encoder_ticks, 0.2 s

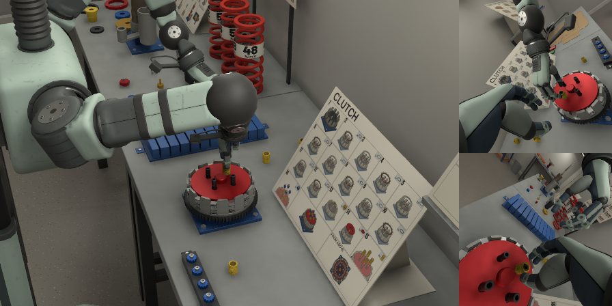R joints 112 30 51 115 21 -1 -82, 426 -26 124, 0 0 -100, 25 97 0, 26, tips 12 20 105, 20 59 106, 5 59 106, -8 34 54. L joints 143 -10 -12 129 -53 10 -46, 420 70 192, -2 -18 -98, -64 76 -12, 30, tips 12 -18 104, 20 -61 106, 6 -61 105, -8 -34 55. Torso joints 698. Base. Camera 7 -1276 1054, 27 78 -57, 94 -33 -1
3326,2387,2626,3360,2283,2032,1113,26,12,20,105,20,59,106,5,59,106,-8,34,54,3675,1936,1909,3511,1442,2158,1530,30,12,-18,104,20,-61,106,6,-61,105,-8,-34,55,698,0,0,2048

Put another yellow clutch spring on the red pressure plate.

3374,2447,2610,3406,2295,2008,1101,30,12,18,105,20,61,106,5,61,106,-8,34,55,3675,1936,1910,3511,1442,2159,1530,30,12,-18,104,20,-60,106,5,-60,105,-8,-34,55,698,0,0,2048
